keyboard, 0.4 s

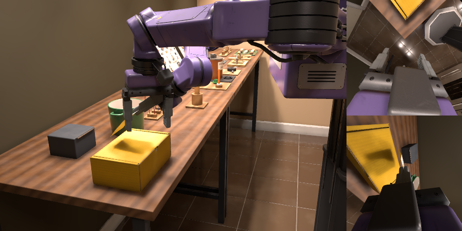R -106 311 950, -77 57 29, -54 -82 20, 0. L -66 277 747, -5 100 4, 96 4 29, 80. Base. Camera 508, -1 33 94, 100 3 0

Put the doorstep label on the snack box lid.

R> f14 s1 e1 z3
